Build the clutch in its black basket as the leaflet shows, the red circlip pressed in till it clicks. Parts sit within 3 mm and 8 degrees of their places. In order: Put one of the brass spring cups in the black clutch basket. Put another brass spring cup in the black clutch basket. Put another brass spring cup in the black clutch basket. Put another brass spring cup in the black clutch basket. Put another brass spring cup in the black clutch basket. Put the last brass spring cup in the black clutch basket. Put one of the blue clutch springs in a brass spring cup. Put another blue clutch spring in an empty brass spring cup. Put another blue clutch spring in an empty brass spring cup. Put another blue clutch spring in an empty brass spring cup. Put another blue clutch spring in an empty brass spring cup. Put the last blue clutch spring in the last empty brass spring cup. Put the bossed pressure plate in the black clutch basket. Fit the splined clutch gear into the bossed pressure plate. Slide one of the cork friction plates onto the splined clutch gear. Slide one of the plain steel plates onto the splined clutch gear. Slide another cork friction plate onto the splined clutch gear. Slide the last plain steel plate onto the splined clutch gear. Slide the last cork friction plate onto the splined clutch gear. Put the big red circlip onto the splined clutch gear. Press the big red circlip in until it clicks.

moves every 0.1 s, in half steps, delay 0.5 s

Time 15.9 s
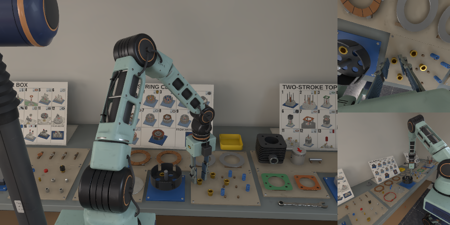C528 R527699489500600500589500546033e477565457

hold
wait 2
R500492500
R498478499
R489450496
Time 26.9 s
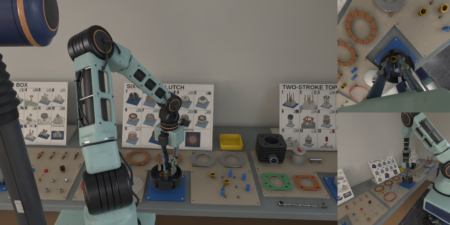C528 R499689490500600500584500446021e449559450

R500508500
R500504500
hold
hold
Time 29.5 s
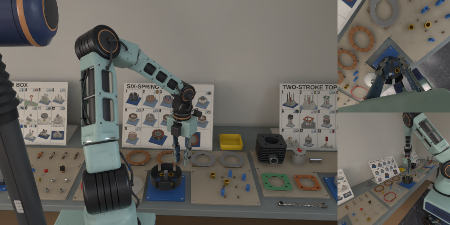C528 R517681493500600499584500446028e459562455

R514552504
R503532502
R500512500
hold
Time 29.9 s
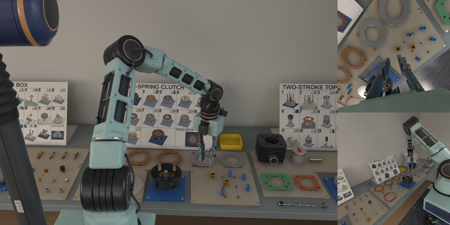C528 R537684497499600499584500446028e470570462

hold
hold
hold
R500508500500500500505
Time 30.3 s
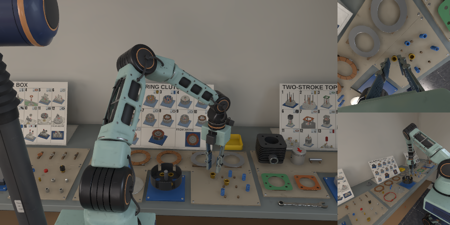C528 R543695498500600499584500446028e476576467

R501518498
R501522498
R500518500
R500510500
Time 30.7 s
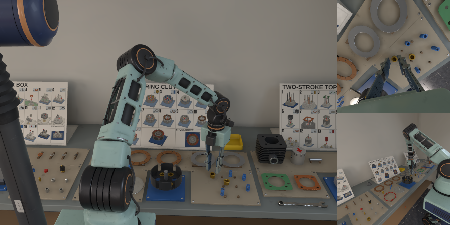C528 R543695498500600499584499446028e476576467

hold
R500500500
hold
R500500500500500500486
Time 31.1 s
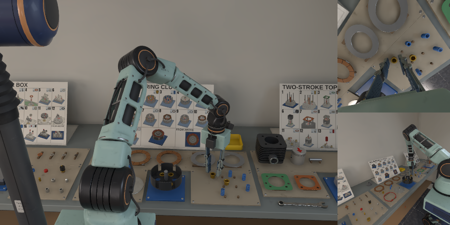C528 R543699498500600499584500446033e477578468

R500500500
hold
hold
hold
hold
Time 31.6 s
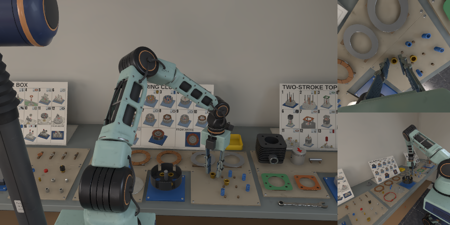C528 R543699498500600499584499446033e477578468

R500492500
R498480499
R490454497e478476485
R477428491e463458472
R448414479e447438456
R422416467e433428440
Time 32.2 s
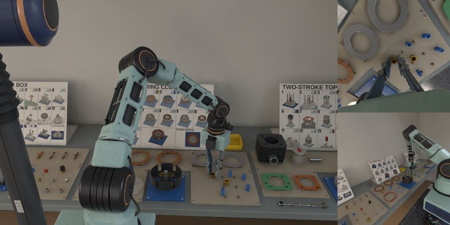C528 R543699498500600499584499446022e477578468

R401440459e428432433
R391468453e431444432
R388488454
R386496453
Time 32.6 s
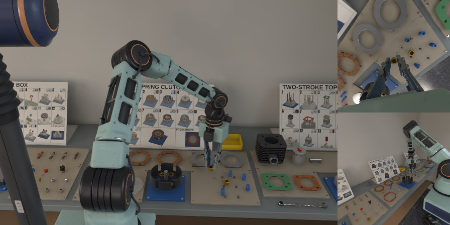C528 R537685496501600500584500446022e470569462

R393500454
R407502460
R431502472
R457502482
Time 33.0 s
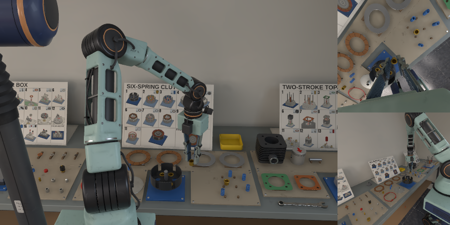C528 R518676488501600501584500446022e458558450

R480508491
R495520497
R499544502e493520540
R502560501
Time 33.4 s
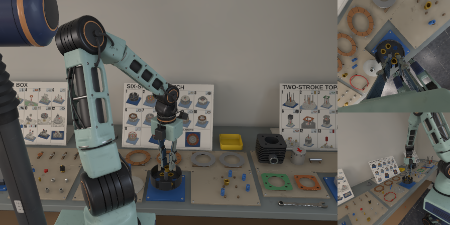C528 R496676479501600500584499446022e448549434

R502550501
R501530498
R501512498
hold
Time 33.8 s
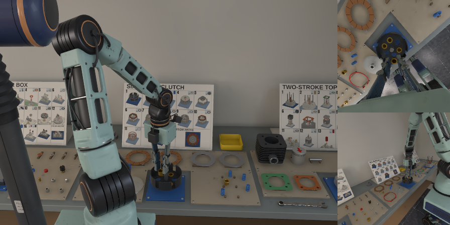C528 R492681478500600499584500446022e446550435

hold
hold
hold
R499500502
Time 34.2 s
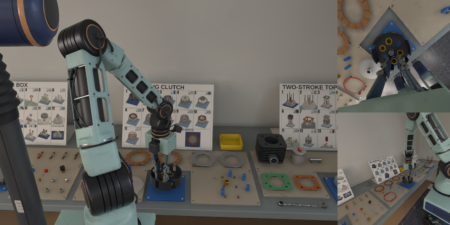C528 R492689478500600500584499446022e447553441

hold
R499504502
R500508500
R500510500
R500510500
R500510500
R500510500
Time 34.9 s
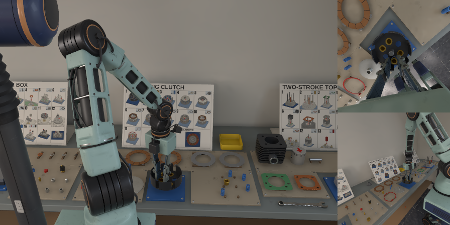C528 R492689478500600500584500446022e447553441

R500508500
hold
hold
hold
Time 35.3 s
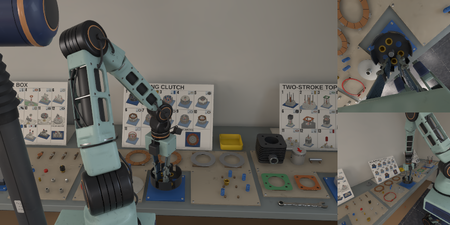C528 R492691478500600500584500446022e447554442

R500500500500500500510
R500500500500500500505
hold
hold
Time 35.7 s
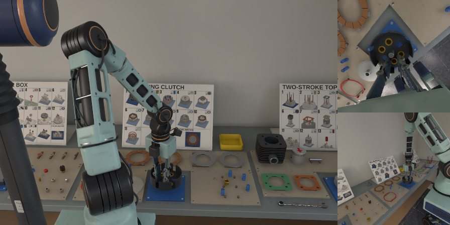C528 R492692478500600500584500446022e448554444

hold
hold
R500490500
R500476500
R500456500
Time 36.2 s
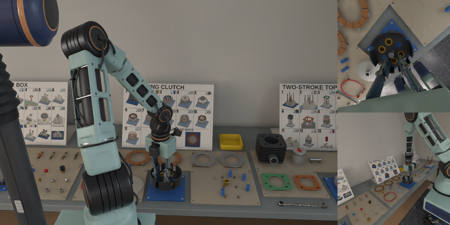C528 R492692478500600500584500446027e448554444

R500444500
R501456498
R506478501500504500500
R525492505500512500500
R549498507499524502500e503518534
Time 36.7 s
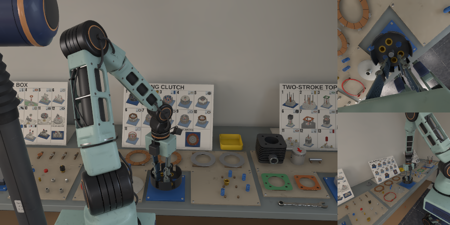C528 R492690478500600500584500446027e447553442

R583500513499540502500e514530556
R607502518500552500500e529536570
R621502519500558500500
R625500519500560500500
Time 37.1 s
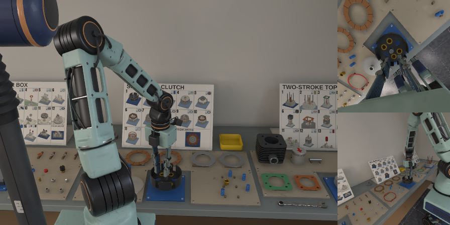C528 R493681478500600500583500445027e447549434

R627500520501562498500
R624502521501560498500e561560563
R616512519501558498500e564566560
R604526516501550498500
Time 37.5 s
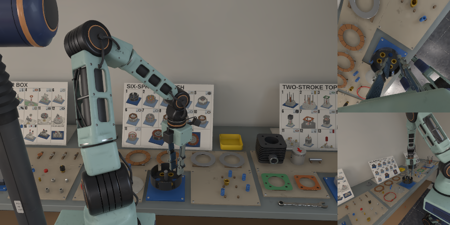C528 R512681481499600500561500421027e454557449

R574548513501534498500
R544564507501522498500
R519556504502510497500
R503534502
